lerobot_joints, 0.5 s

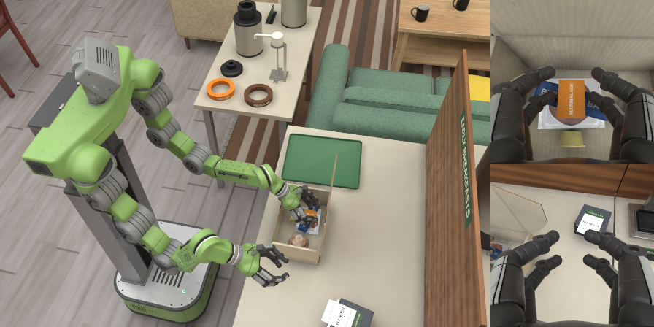R joints 17 27 8 116 66 -122 118, 649 -269 262, 80 17 -58, 21 -98 0, 30, tips 18 -23 147, 18 22 146, -18 22 146, -18 -23 146. L joints -17 3 46 62 10 -80 129, 697 66 73, 71 0 -71, -1 -100 -1, 44, tips 19 31 147, 18 -29 147, -18 -31 146, -18 30 147. Torso joints 603. Base. Camera 771 -825 1477, -21 59 -78, 97 25 -7
{"right_j1.pos": 17.2, "right_j2.pos": 27.0, "right_j3.pos": 7.8, "right_j4.pos": 115.6, "right_j5.pos": 66.0, "right_j6.pos": -122.3, "right_j7.pos": 117.9, "right_grip.pos": 23, "right_thumb_x.pos": 18.4, "right_thumb_y.pos": -23.1, "right_thumb_z.pos": 146.5, "right_index_x.pos": 18.4, "right_index_y.pos": 22.5, "right_index_z.pos": 146.2, "right_middle_x.pos": -18.4, "right_middle_y.pos": 22.5, "right_middle_z.pos": 146.2, "right_ring_x.pos": -18.4, "right_ring_y.pos": -22.5, "right_ring_z.pos": 146.2, "left_j1.pos": -16.6, "left_j2.pos": 2.8, "left_j3.pos": 45.9, "left_j4.pos": 62.2, "left_j5.pos": 10.0, "left_j6.pos": -79.6, "left_j7.pos": 129.0, "left_grip.pos": 35, "left_thumb_x.pos": 18.5, "left_thumb_y.pos": 30.7, "left_thumb_z.pos": 146.6, "left_index_x.pos": 18.4, "left_index_y.pos": -28.9, "left_index_z.pos": 146.6, "left_middle_x.pos": -18.4, "left_middle_y.pos": -30.7, "left_middle_z.pos": 146.5, "left_ring_x.pos": -18.4, "left_ring_y.pos": 30.1, "left_ring_z.pos": 146.7, "t1.pos": 603.0, "forward.pos": 0.0, "left.pos": 0.0, "turn_left.pos": 0.0}

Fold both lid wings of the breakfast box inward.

{"right_j1.pos": 16.6, "right_j2.pos": 32.6, "right_j3.pos": 7.5, "right_j4.pos": 109.0, "right_j5.pos": 74.2, "right_j6.pos": -121.8, "right_j7.pos": 109.6, "right_grip.pos": 23, "right_thumb_x.pos": 18.4, "right_thumb_y.pos": -22.1, "right_thumb_z.pos": 146.5, "right_index_x.pos": 18.4, "right_index_y.pos": 21.5, "right_index_z.pos": 146.2, "right_middle_x.pos": -18.4, "right_middle_y.pos": 21.5, "right_middle_z.pos": 146.2, "right_ring_x.pos": -18.4, "right_ring_y.pos": -21.5, "right_ring_z.pos": 146.2, "left_j1.pos": -16.0, "left_j2.pos": 0.4, "left_j3.pos": 50.4, "left_j4.pos": 65.2, "left_j5.pos": 12.5, "left_j6.pos": -85.2, "left_j7.pos": 129.9, "left_grip.pos": 34, "left_thumb_x.pos": 18.5, "left_thumb_y.pos": 27.5, "left_thumb_z.pos": 146.8, "left_index_x.pos": 18.4, "left_index_y.pos": -26.7, "left_index_z.pos": 146.7, "left_middle_x.pos": -18.4, "left_middle_y.pos": -27.7, "left_middle_z.pos": 146.5, "left_ring_x.pos": -18.4, "left_ring_y.pos": 28.1, "left_ring_z.pos": 146.7, "t1.pos": 603.0, "forward.pos": 0.0, "left.pos": 0.0, "turn_left.pos": 0.0}
